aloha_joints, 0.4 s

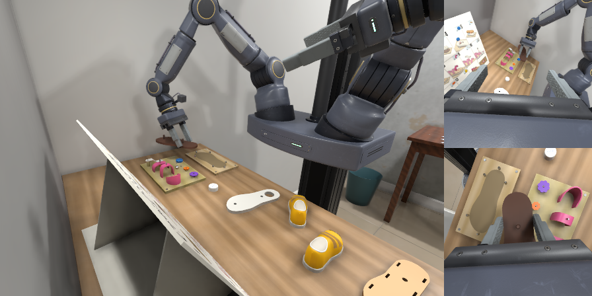R joints 0 50 -35 95 29 61 18, 416 -277 886, -22 43 -88, 89 46 0, 54. L joints 21 9 -3 105 48 80 83, 414 198 1196, 20 -90 -39, -88 -34 34, 110. Torso joints 584. Base. Camera 767 447 1173, -55 -75 -37, -81 59 2
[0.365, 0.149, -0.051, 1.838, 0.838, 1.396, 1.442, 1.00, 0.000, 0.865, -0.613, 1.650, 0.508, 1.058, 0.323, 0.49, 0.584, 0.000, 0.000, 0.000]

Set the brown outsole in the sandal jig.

[0.365, 0.149, -0.051, 1.838, 0.838, 1.395, 1.441, 1.00, 0.009, 0.785, -0.615, 1.874, 0.688, 0.868, 0.378, 0.40, 0.584, 0.000, 0.000, 0.000]
